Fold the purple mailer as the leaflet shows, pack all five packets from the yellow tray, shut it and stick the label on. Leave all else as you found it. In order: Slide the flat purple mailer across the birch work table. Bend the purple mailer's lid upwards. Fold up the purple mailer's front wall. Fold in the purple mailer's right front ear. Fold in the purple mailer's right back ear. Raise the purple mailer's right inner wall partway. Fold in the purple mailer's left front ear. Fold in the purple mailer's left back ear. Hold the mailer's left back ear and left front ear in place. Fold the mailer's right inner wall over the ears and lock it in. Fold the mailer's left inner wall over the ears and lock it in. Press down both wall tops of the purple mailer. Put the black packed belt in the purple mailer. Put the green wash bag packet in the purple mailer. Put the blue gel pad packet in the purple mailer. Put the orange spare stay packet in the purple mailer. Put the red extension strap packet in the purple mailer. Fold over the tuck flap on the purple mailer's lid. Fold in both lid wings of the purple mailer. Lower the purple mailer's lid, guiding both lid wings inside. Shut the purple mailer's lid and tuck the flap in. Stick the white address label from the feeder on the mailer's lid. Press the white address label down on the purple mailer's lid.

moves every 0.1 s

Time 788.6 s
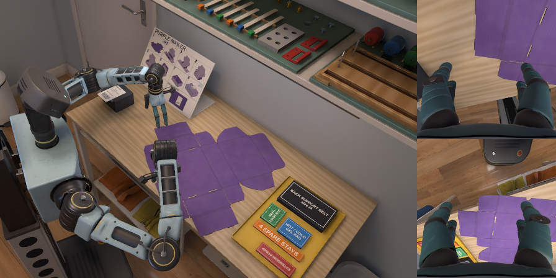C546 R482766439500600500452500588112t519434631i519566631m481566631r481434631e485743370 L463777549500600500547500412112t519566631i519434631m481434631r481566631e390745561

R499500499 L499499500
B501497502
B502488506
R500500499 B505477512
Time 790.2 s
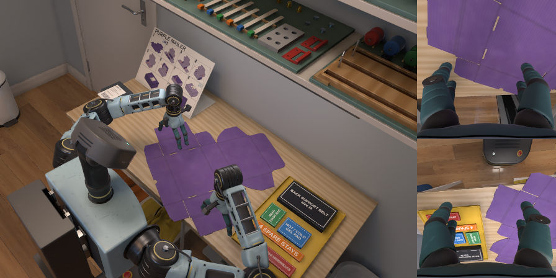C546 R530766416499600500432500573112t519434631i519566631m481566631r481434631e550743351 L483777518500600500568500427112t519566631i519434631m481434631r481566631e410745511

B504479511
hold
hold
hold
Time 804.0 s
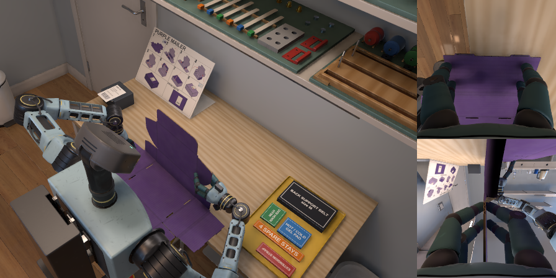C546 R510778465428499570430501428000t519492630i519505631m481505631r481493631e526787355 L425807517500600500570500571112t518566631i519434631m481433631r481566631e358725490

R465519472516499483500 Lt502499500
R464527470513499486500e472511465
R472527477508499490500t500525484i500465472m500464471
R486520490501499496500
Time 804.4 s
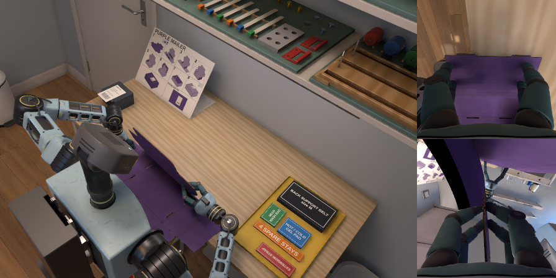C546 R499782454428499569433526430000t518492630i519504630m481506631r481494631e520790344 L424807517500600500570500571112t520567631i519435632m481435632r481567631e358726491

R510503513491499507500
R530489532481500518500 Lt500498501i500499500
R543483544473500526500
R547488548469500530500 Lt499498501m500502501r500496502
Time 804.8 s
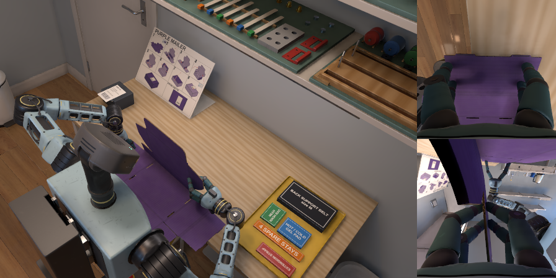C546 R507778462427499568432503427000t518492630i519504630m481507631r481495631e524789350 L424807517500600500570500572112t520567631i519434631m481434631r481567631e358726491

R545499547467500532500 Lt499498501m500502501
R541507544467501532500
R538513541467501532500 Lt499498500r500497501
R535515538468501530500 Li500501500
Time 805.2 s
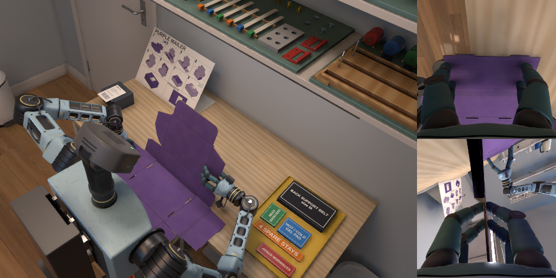C546 R519780475427499568439456434000t518492630i519504631m481507631r481495631e530784365 L424807517500600501569499572112t519565631i519433631m481433631r481565632e358725490

R525513529476501522500 Lt499499500
Rt500524485
R506503508
Lm500504501
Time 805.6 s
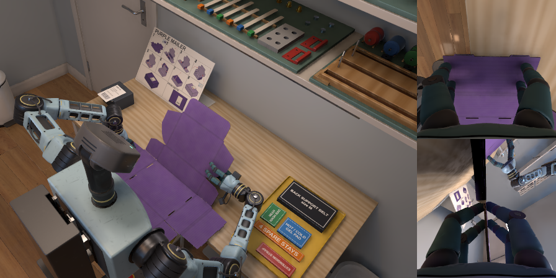C546 R524783481427499569447438443000t518492630i519504631m481507631r481494631e532780374 L425807517500600500569500572112t519565631i519433631m481433631r481565631e358725490

Lt499500500
R501500501 Li500502500r500498500
R501500501500500500500t500518490i500471480m500470480r500529481 Li500502501m500504502
Rt500507497i500489495m500489495r500511495
Rt500499500i500501500m500501500r500499500 Li500502501m500505502r500498501
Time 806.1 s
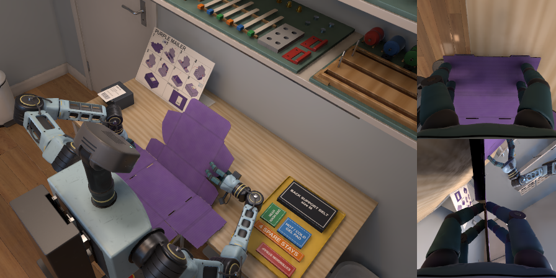C546 R524783481427500569447437444000t518492630i519505631m481507631r481494631e532780374 L424807517500600500569500573112t519566631i519433631m481433631r481566631e358725490

Rt500497500i500503500m500503500r500497500
Rt500495500i500504500m500505500r500496500 Li500503501
Rt500482500i500520499m500519499r500481499
Rt500471501i500532499m500529499r500466498 Lm500505502
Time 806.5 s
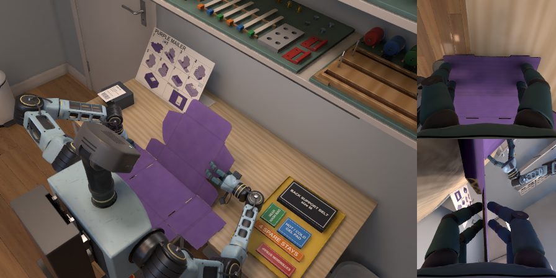C546 R524782481427500569447437444010t518485630i519511631m481513632r481487632e532780374 L424807517500600500569500572112t519566631i519434631m481433631r481566631e358725490

Rt500464500i500539499m500536499r500458497 Lt499499501
Rt500472500i500532499m500531499r500468499
Ri500520500
Rr500493501 Li500503502
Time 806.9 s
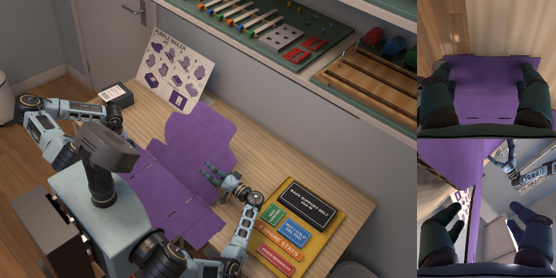C546 R524782481427500569447437443085t518449631i519549631m481549631r481448631e532780374 L424807517500600500569500572112t519566631i519434631m481434631r481566631e358725490

Rm500504500r500499501 Lr500498502
Ri500501500 Lm500506503
Rr500501500
R502500498 Lr500498501
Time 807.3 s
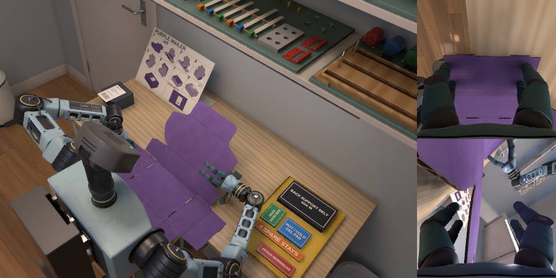C546 R524782481427500569447437443090t518447631i519553631m481553631r481447631e532780374 L424807517500600501569500572112t518566631i519434631m481434631r481566632e358725490

R517501483499500501500
R535502466497500502500 L499506500500499500500
R548503450495501504500 L505488498500493500500m500506502
R552503441493501506500e512494465 L513468495500485500500i500503501
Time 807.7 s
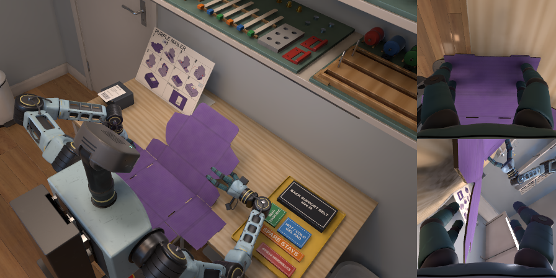C546 R533783473428500569448435445090t518447631i519553631m481553631r481447631e535779369 L425806517500600500568500573112t518566631i519434632m481435632r481566632e358725490

R545501432487503512500 L526459491500474500500r500498500
R536500423481505517500 L535459486500465500500t501501500i500499499m500498499r500500499
R528499417476507522500 L542467484500459500500i500498499m500496498r500502499
R523500416474507524500 L545473483500456500500m500495498r500502499
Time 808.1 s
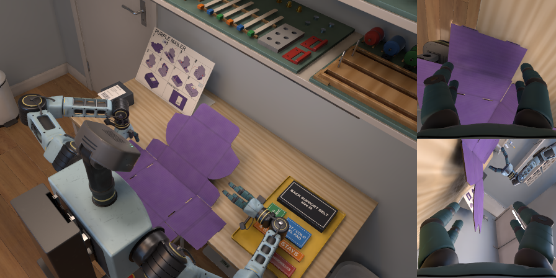C546 R545784455431502572454422458090t518447631i519553631m481553631r481447631e538777351 L432796515500600500547500589112t518566632i519436632m481438633r481564632e361729493

R520500416472508525500 L547476484500455500500
R520500416472508526500 L547477484500454500500
R519499416472508526500 L547477484500454500500
R518499420473507525500 L546477484500454500500
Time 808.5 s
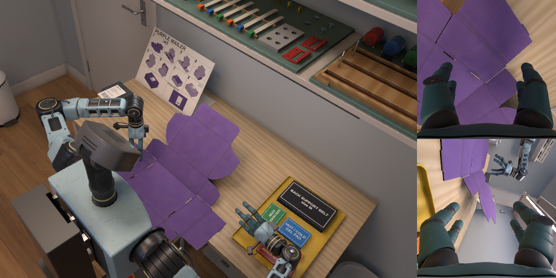C546 R555784427438509578476403492090t518447631i519553631m481553631r481447631e538767328 L449787510500600500494500600112t519566632i519435631m481434631r481566631e373739501

R513499442480504518500 L546477484500454500500e553519517
R507499466 L544479485500456500500e552516513
R502499486495500505500 L532484489500468500500e539509509
L519491494
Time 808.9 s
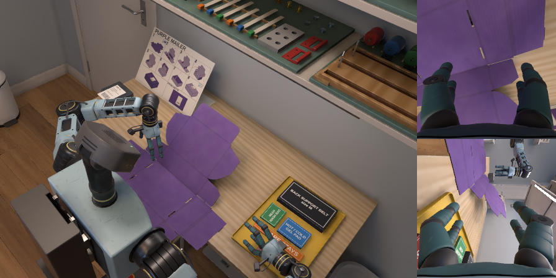C546 R558784413439514578490401510090t518447631i519553631m481553631r481447631e538758318 L461781507500600500453500588112t519566632i519435631m481434631r481566631e388744506

L507496497500492499500
hold
hold
hold
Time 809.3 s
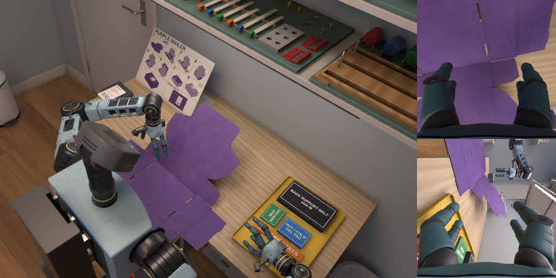C546 R559784412439514578492401511090t518447631i519553631m481553631r481447631e538758318 L465780506500600500444500583112t519566632i519435631m481434631r481566631e391745507

hold
hold
R499500499
L498500499
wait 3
L499500500 B499501500
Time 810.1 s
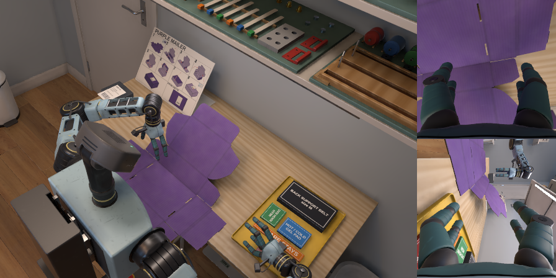C546 R559784412439514578492401511090t518447631i519553631m481553631r481447631e538758318 L464780506500600500444500583112t519566632i519435631m481434631r481566631e390745507

B495507501
R498499499 B486517503
B476529506
B468538507
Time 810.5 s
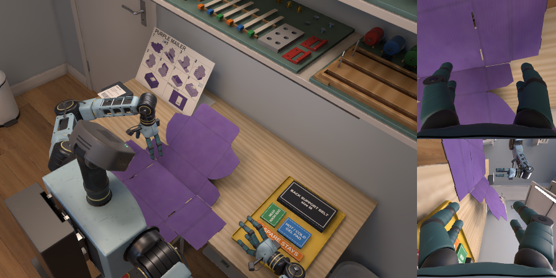C546 R551784414438513577492401511090t518447631i519553631m481553631r481447631e530758320 L456780507500600500443500582112t519566632i519435631m481434631r481566631e380745507

B464543508
B463544508
B466541508
B472534506
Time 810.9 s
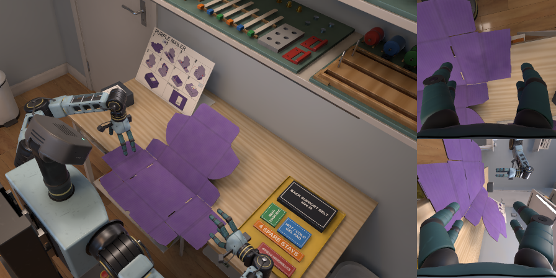C546 R525784419436514576491401511090t518447631i519553631m481553631r481447631e508758325 L428780510501600500441501581112t519566632i519435631m481434631r481566631e355745508

B480524505
B490512503
hold
hold
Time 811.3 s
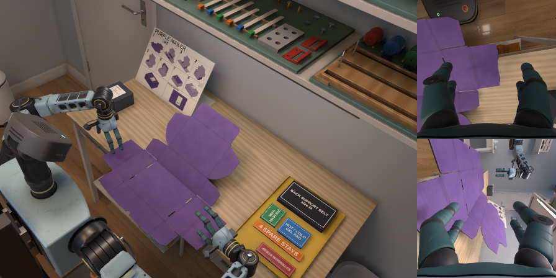C546 R517783421436514575491401511090t518447631i519553631m481553631r481447631e501758327 L419780511501600500441501580112t519566632i519435631m481434631r481566631e345745509

hold
hold
hold
hold
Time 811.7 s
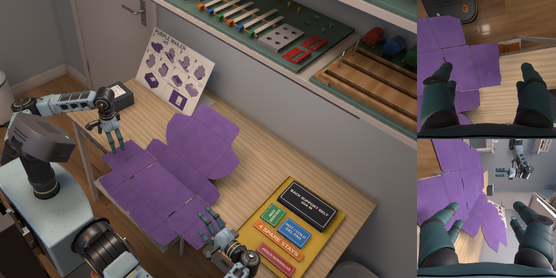C546 R517784421436514575491401511090t518447631i519553631m481553631r481447631e501758326 L419780511500600500441500580112t519566632i519435631m481434631r481566631e345745509

hold
hold
hold
hold
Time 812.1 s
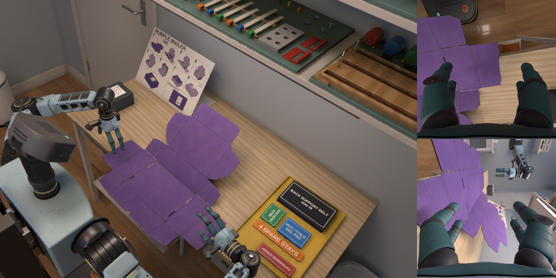C546 R517784421436514575491401511090t518447631i519553631m481553631r481447631e501758326 L420780511500600500441500580112t519566632i519435631m481434631r481566631e345745509

R486514479498501498500 L522502489e525503504
R473529458497502497500 L546505477e548500507
R461541441495503496500e502423472 L566506467500501500500e568499507
R456547436495502496500e517406494 L574506463e576495502
